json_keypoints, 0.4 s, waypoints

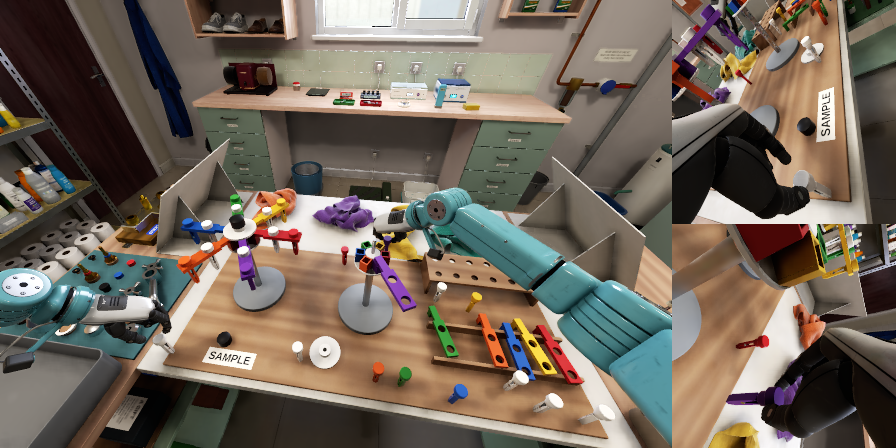R 637 -62 157, 42 -8 -90, 19 98 0, 8, tips 15 31 124, 16 63 126, 7 44 69. L 325 435 105, 0 -1 -100, -58 81 -1, 18, tips 15 -24 124, 15 -70 125, 6 -44 74. Base. Head 8 41. Camera 133 12 631, 75 10 -65, 14 -99 0
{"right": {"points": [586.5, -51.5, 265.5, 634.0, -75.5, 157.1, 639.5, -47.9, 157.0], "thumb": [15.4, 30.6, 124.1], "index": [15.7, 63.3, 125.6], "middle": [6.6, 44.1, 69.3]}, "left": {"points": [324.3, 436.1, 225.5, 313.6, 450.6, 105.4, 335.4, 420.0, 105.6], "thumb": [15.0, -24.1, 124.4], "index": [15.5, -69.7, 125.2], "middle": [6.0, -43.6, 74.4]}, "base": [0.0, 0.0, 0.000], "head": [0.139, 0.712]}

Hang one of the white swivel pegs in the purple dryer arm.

{"right": {"points": [531.9, -88.3, 349.1, 580.6, -101.9, 239.9, 582.4, -81.9, 240.0], "thumb": [15.4, 36.3, 122.3], "index": [16.2, 58.5, 124.4], "middle": [6.6, 44.2, 65.0]}, "left": {"points": [323.9, 435.8, 225.5, 313.1, 450.5, 105.4, 335.1, 419.9, 105.6], "thumb": [15.1, -24.3, 124.5], "index": [15.3, -69.2, 125.3], "middle": [6.4, -43.6, 74.4]}, "base": [-0.1, -0.1, 0.000]}
